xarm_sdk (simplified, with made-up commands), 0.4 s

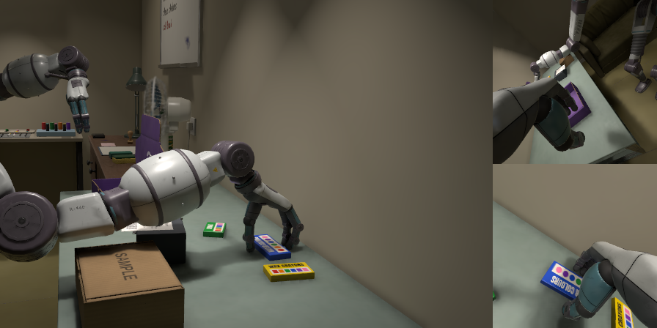R 801 -607 20, 1 0 -100, 94 -35 1, 77, tips 21 9 153, 30 107 155, 6 107 154. L 656 179 239, 13 -4 -99, 31 95 0, 50, tips 21 -23 153, 29 -93 155, 6 -93 154. Base. Camera 10 -1364 416, 67 72 -18, 74 -67 4
right.set_servo_cartesian([801.1, -607.1, 20.0, 179.7, -0.2, 69.8])
right.set_gripper_position(552)
right.move_thumb(21.4, 9.3, 153.0)
right.move_index(29.7, 107.1, 154.6)
right.move_middle(6.0, 106.8, 154.4)
left.set_servo_cartesian([656.0, 179.4, 239.1, 179.8, 7.5, 161.8])
left.set_gripper_position(359)
left.move_thumb(20.8, -22.6, 152.7)
left.move_index(29.3, -93.3, 154.6)
left.move_middle(5.8, -93.2, 154.2)
base.move(0.0, 0.0, 0.0)

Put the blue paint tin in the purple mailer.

right.set_servo_cartesian([800.1, -606.9, 21.0, 179.7, 0.3, 69.8])
right.set_gripper_position(381)
right.move_thumb(21.5, 23.2, 153.0)
right.move_index(29.7, 94.4, 154.6)
right.move_middle(6.0, 93.3, 154.4)
left.set_servo_cartesian([656.3, 179.3, 238.8, 179.8, 7.5, 161.8])
left.set_gripper_position(358)
left.move_thumb(20.9, -22.5, 152.7)
left.move_index(29.3, -92.8, 154.6)
base.move(0.1, 0.0, 0.0)
